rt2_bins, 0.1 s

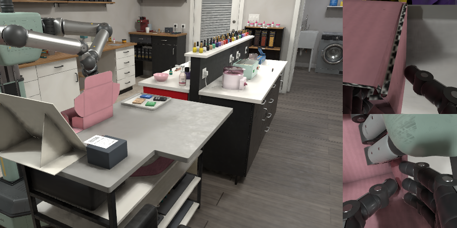R 605 88 91, 13 31 -94, 4 95 31, 5, tips 0 -12 145, 23 8 148, 0 10 147, -23 11 147. L 568 105 27, 48 -17 -86, 15 98 -11, 9, tips 0 15 144, 23 -15 143, 0 -12 147, -23 -12 147. Base. Camera 1583 -1079 588, -41 84 -36, 90 44 1

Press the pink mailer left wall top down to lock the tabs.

0 127 124 133 128 128 128 245 128 128 128 128 128 128 128 128 128 128 128 128 128 128 128 128 128 128 238 128 128 128 128 128 128 128 128 128 128 128 128 128 128 128
